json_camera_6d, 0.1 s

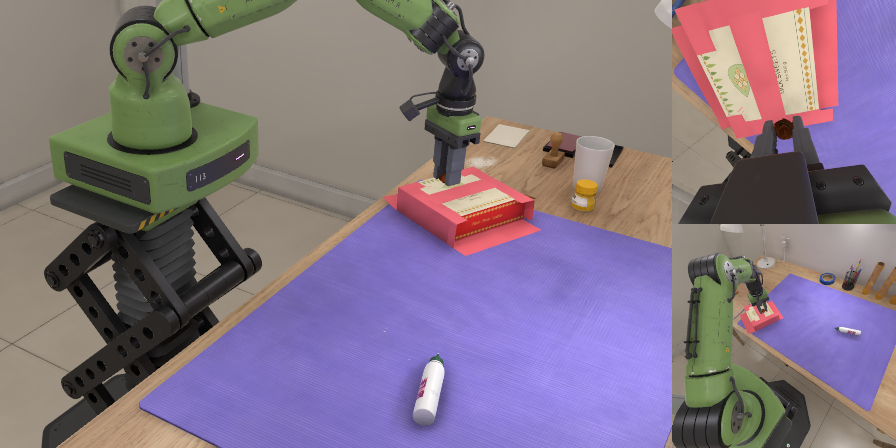R 199 -89 1515, -4 88 48, 52 42 -74, 24. Camera 750, 3 -88 -48
{"arm": {"position": [0.199, -0.089, 1.515], "rotation": [0.851, -0.222, 0.476, 0.524, 0.423, -0.739], "gripper": 0.024}}

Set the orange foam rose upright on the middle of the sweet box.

{"arm": {"position": [0.226, -0.093, 1.551], "rotation": [0.851, -0.228, 0.473, 0.524, 0.422, -0.740], "gripper": 0.022}}
